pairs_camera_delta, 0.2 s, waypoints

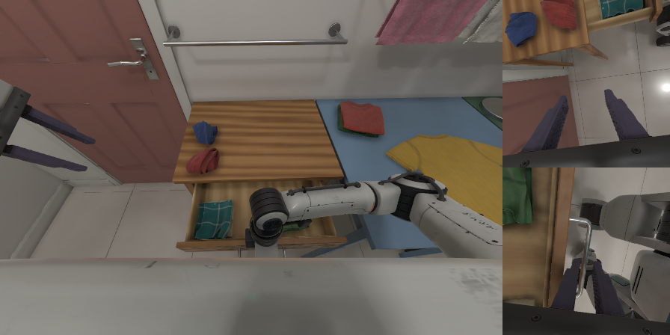R 33 266 483, 1 74 67, 3 67 -74, 21. L -403 -33 399, 17 32 93, 3 95 -32, 60. Base. Head 0 56. Camera 1325, 0 -56 -83

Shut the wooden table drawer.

R: position x=+0 y=+3 z=+4 rotation rx=+0.0 ry=+0.0 rz=+0.2 | L: position x=+0 y=+0 z=+0 rotation rx=-0.1 ry=+0.0 rz=+0.0 | base forward=+0 left=+0 turn_left=+0.0 | head pan=+0.0 tilt=-0.2
